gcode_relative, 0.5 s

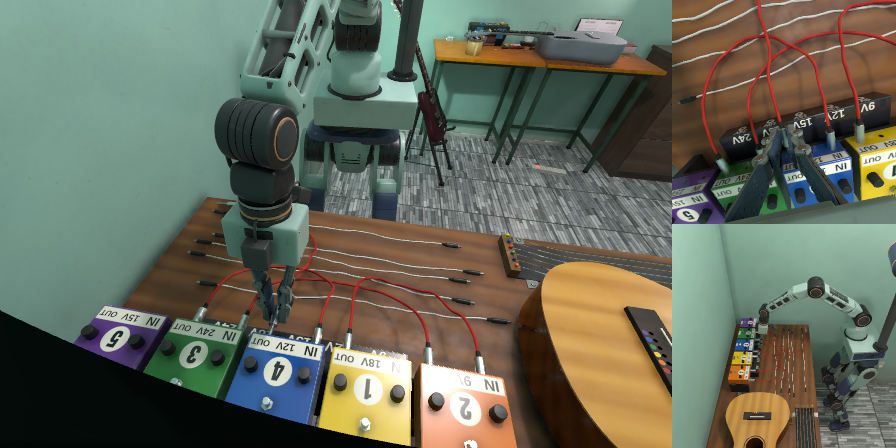R 648 -88 107, 14 -2 -99, 9 100 0, 12. Base. Camera 908 25 545, -72 -6 -69, -9 100 1

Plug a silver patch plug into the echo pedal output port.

G91 G1 X24.8 Y-1.9 Z0.9 A0.0 B0.0 C0.0 S0.0
